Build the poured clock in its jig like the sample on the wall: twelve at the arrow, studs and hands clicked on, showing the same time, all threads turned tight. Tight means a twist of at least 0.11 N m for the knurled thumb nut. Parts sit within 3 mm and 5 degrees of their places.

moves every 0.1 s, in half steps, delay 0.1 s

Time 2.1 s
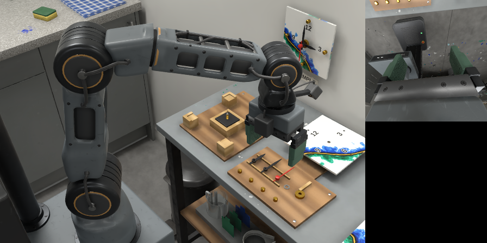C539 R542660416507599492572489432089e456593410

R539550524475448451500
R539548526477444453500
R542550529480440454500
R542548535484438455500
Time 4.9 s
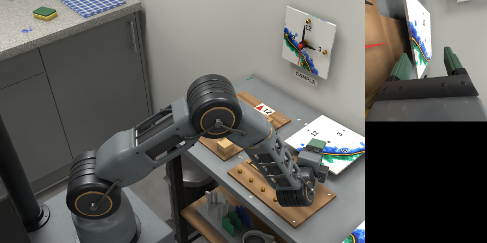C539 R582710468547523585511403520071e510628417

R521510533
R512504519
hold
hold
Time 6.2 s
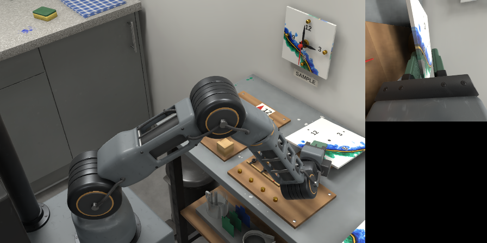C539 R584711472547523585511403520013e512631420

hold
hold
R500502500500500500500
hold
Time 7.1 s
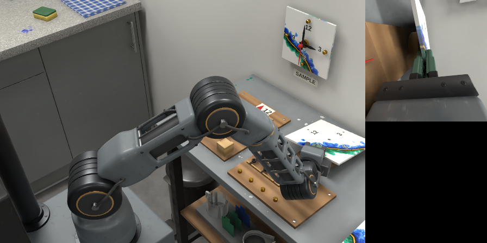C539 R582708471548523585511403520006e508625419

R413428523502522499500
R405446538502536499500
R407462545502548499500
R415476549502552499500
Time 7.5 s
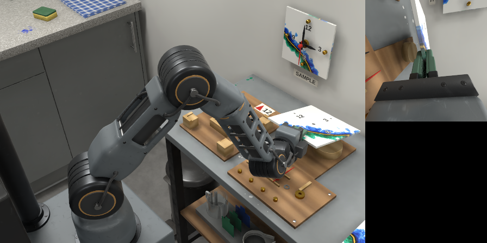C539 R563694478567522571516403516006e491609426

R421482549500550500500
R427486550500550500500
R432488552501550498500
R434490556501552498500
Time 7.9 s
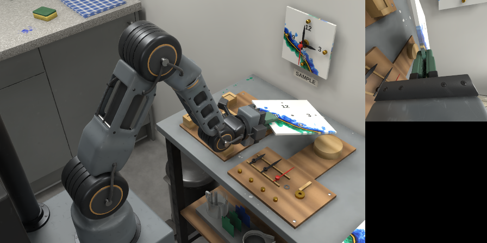C539 R547691488588522542520403510006e475605438

R435494562503554495500
R433498569503558495500
R432502577501562491500
R433506583501566489500
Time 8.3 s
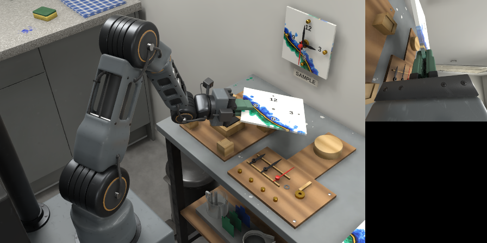C539 R533690502598519504519402501006e465611455

R436512585501568489500
R440518583499566490500
R442524576497554490500
R443530572498540492500
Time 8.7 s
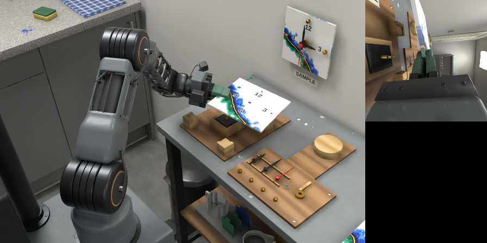C539 R521693517592512462512401495006e461633476

R451534557498526494500
R466540538
R485530519
hold
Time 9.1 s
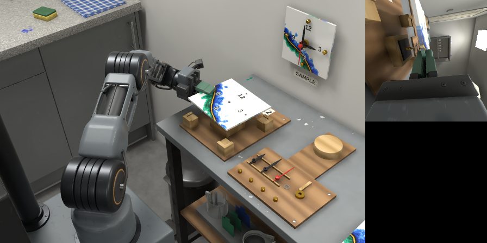C539 R511701528585509448508400495006e458650483

hold
R502500499499500498500
hold
hold
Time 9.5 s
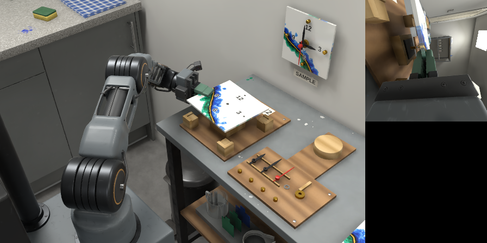C539 R511702528585509449508400495006e458650483

R501504496
R500514492501500498500
R500524494
R499526498
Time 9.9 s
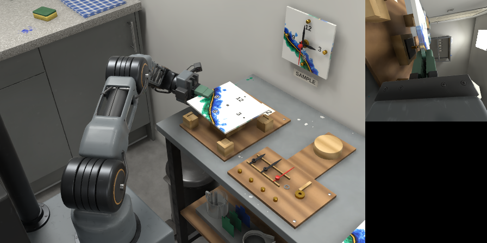C539 R511704527585509449507400495006e458651484

R502524499
R501522498
R501518498
R500514500
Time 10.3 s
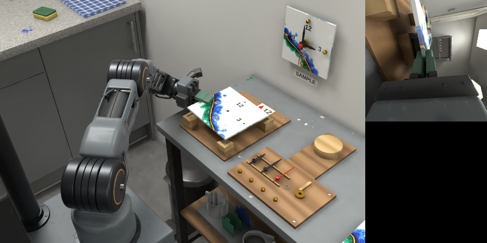C539 R511709526585509449507400495006e458655484

R497508503
R495506504
R496502501499500496500
R500504500496498493500
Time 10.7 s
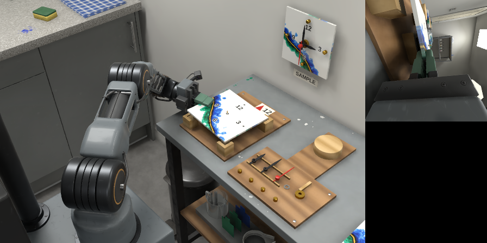C539 R511710527585508448506400495006e458656485

R502506499
R500502500497500497500
hold
hold
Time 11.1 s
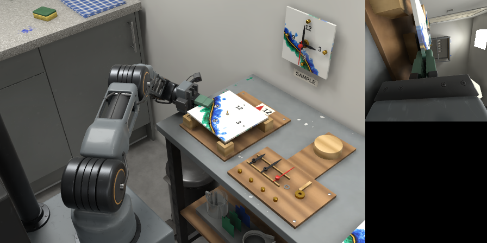C539 R511711527586505449503400497006e458658485

R500500500
R499506498499500498500
R499510498
R500508500
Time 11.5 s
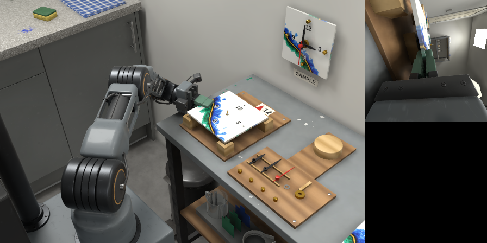C539 R511713527586504449503400497006e458659485

R502502501499498498500
R502502499
R501502498501500496500
R501504498
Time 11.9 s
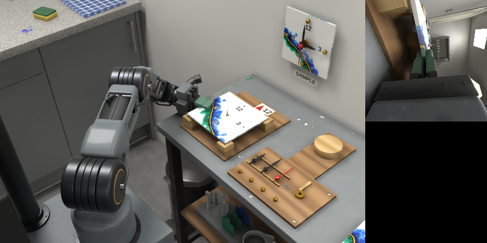C539 R511713527586503449502400497006e458660485

R501502498501500498500
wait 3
R500500500500500500524
hold
hold
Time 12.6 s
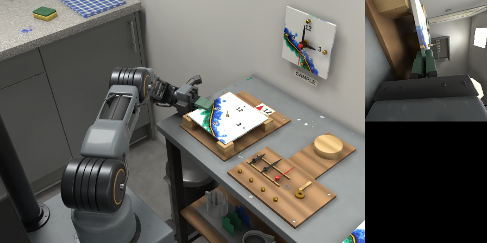C539 R511714527586503449501400496006e458660485

hold
hold
hold
hold
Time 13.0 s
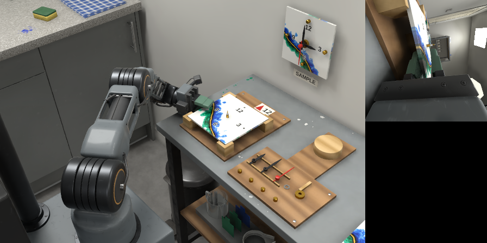C539 R511713527586503449501400496030e458660485

hold
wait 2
R475498514
R451496530500500500497
R440486535
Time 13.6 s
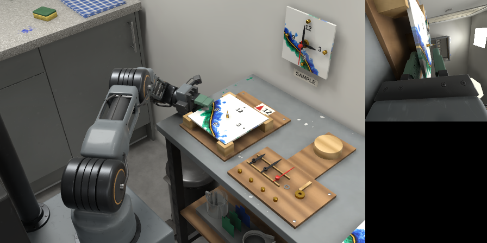C539 R506713529586503449501400496030e456662486

R452470527502496499500
R482448503505486496500
R513434479506476492500
R535436464514462490500
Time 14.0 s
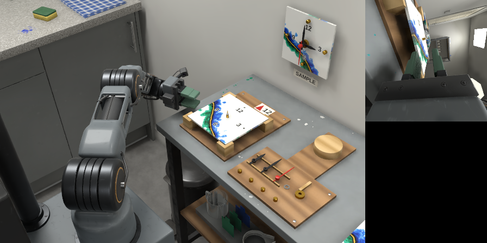C539 R501706532589502455499400494027e452652485

R540452460525450492500
R541466458539442503500
R543476455548444514500
R542484454552452526500
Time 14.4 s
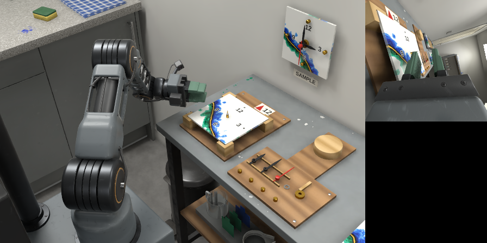C539 R509696524599506490503404473027e454625472

R540490452555460535500
R539494448559470543500
R540496446559478549500
R540498446556488552500
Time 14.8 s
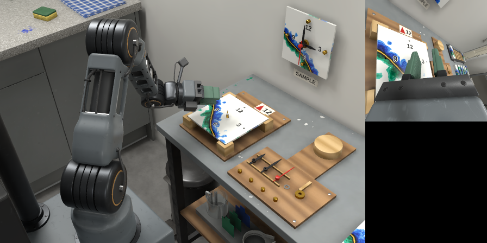C539 R518694514593528523537427442027e460608454

R539500444555496556500
R541502441552504559500
R542504439547510563500
R543506435539518565500
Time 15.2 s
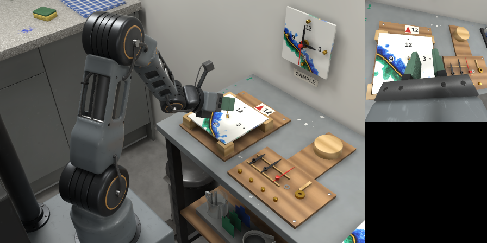C539 R528694501573554541559479422027e463599437

R544510432533524567500
R545512430525530568500
R546514425517536568500
R546518425513540569500
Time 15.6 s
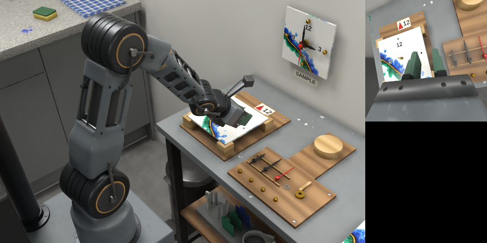C539 R536696488554574541545516412027e467597427

R544522426507540569500
R542526424495544564500
R541526423481546560500
R544530418468550552500
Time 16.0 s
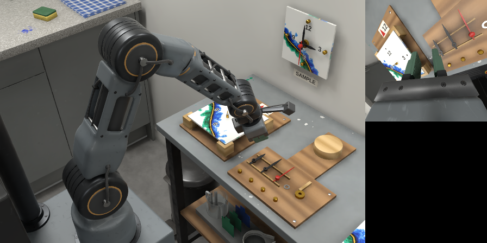C539 R545700473525592530505530405027e477601425

R550536411460550541500
R555548412468542526500
R553558421482532516500
R537560445491520511500
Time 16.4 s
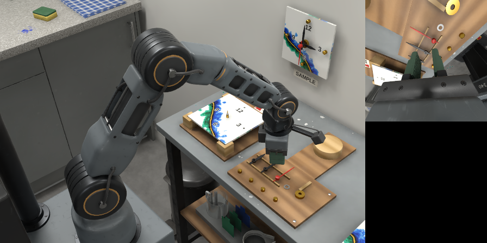C539 R556708455505600503469505405027e491610426

R520550469496510507500
R505530490
R501510498500500500500
hold
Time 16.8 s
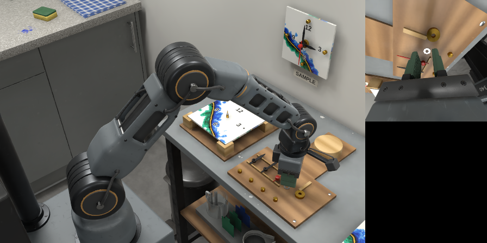C539 R560717448500600500462500407027e497614426

hold
hold
hold
R500520500
R499540498
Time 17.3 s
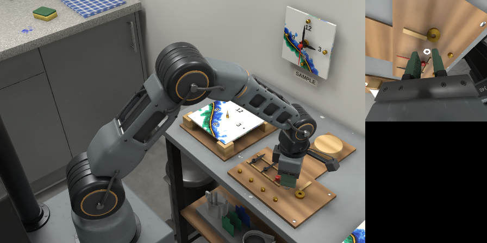C539 R560718449501600500463500407027e497615426

R499538496
R499522498
R500508500
hold
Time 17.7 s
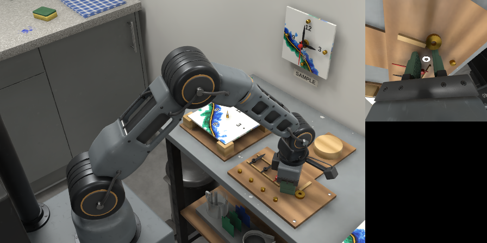C539 R559723448500600500463500407027e499617427

hold
R500504500500500500473
hold
hold
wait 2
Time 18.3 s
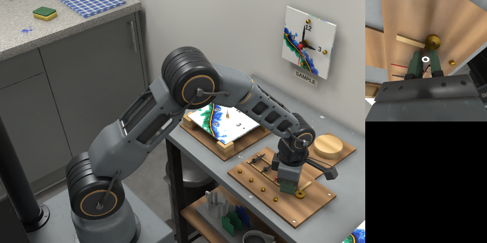C539 R559723448500600500463500407014e499617427

hold
hold
hold
R500490500
R496476507
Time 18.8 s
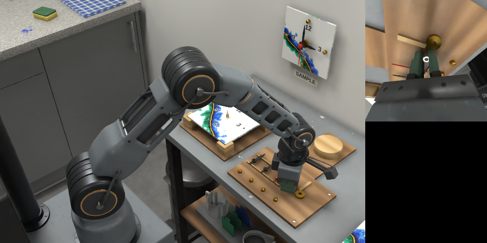C539 R560722448500600500463500407014e499617427

R479460542
R458454582
R446456611
R441460621
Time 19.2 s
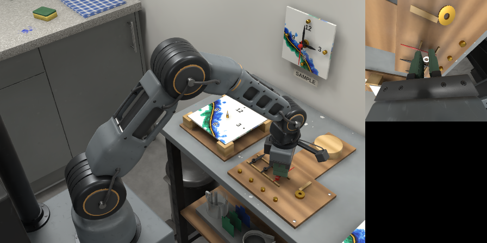C539 R552714462500600500462500407014e492612432

R438462626
R436466626
R438470626
R439472628
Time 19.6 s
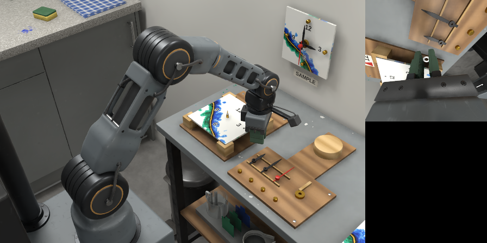C539 R539707488500600499463500407014e485611442

R439478628
R442486618
R455496593
R468504566
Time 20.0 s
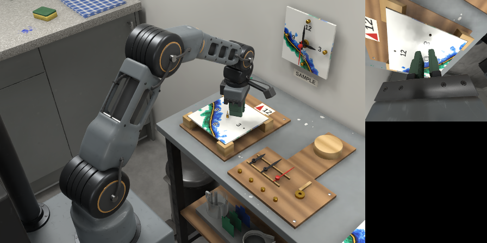C539 R527703512501600499463500407014e480615452

R485506532
R497502509
R500500500
hold
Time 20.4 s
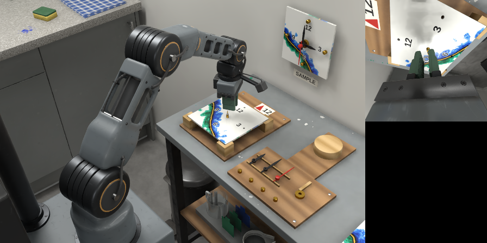C539 R525704516500600500462500407014e480617454

R500502500
R497506497
R492514494
R493518496
R498522499
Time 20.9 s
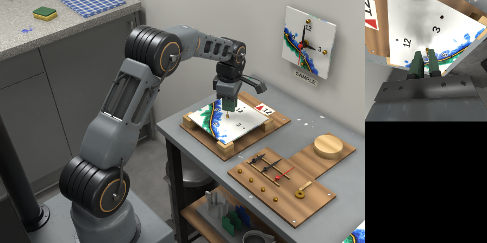C539 R524706515500600500463500407014e480617454

R500524500
R499522498
R500516500
R500512500
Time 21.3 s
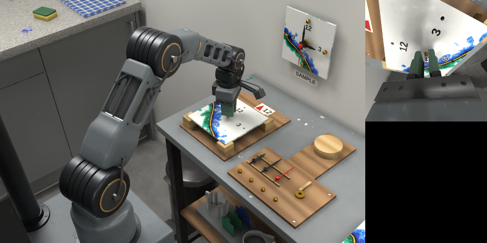C539 R524710515500600500463500407014e481619456

hold
R500502500
hold
hold
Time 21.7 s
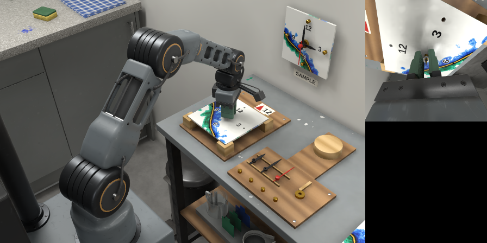C539 R524712515500600500463500407014e481619456

R500506500
R500512500
R500512500
R500508500
hold
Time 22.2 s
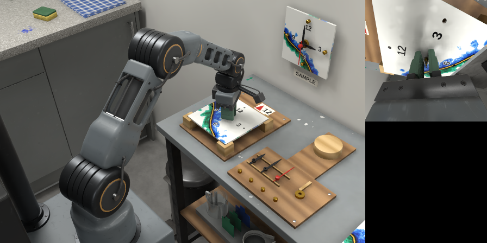C539 R524714515500600500463500407014e481620456

hold
hold
R500500500500500500510
R500500500500500500508
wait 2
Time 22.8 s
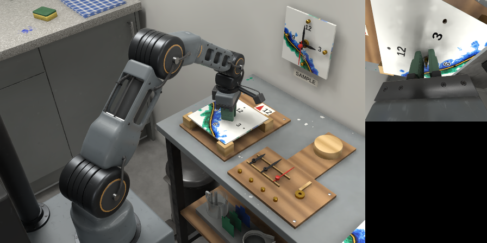C539 R524714515500600500463500407024e481620457

hold
hold
hold
hold
R500468500
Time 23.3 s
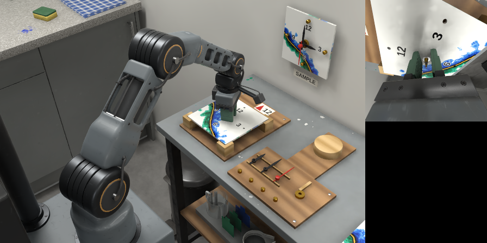C539 R524714515500600500463500407022e481620457

R504442493500496500515
R523446459500484500500
R543476422500466500500
R558498394500446500500
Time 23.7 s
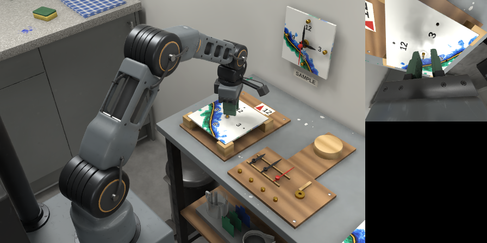C539 R529705507500600500474500403026e481614450

R563508384500430500500
R564516380498422501500
R564520382498422501500
R564522382498422501500
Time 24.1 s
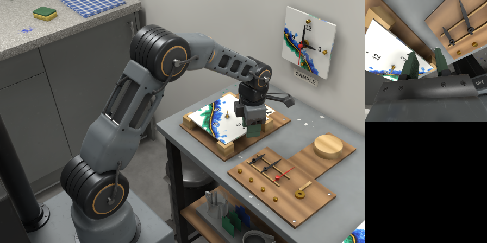C539 R543708480500600500532500405037e486611439

R564522382499422498500
R565524379499420498500
R563526384498422499500
R562530387498424499500
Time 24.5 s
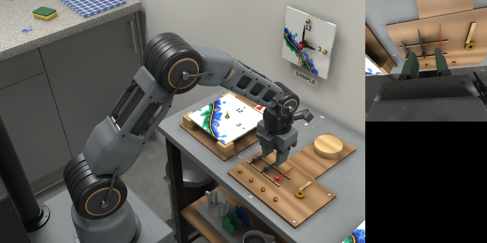C539 R555712459500600500573500431037e493612430

R558530396498432501500
R544526419500454500500
R531522444499476498500
R515512473
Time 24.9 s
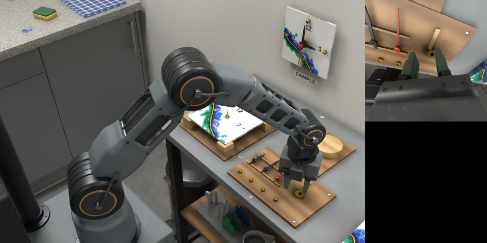C539 R565718441500600501592500461037e500617423

R506504492
hold
hold
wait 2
R501514502
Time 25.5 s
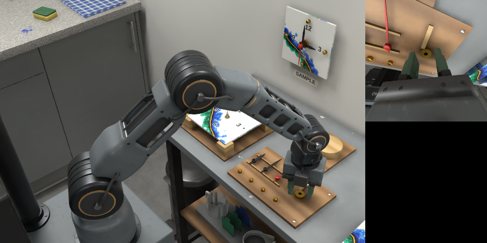C539 R566719441500600500592500461037e500617423

R501528504500500500463
R501524502
hold
R500500500
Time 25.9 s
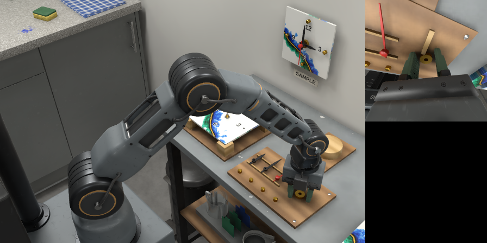C539 R566722441500600500592500461026e502619423

hold
hold
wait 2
R500488500
R497474505500494500500
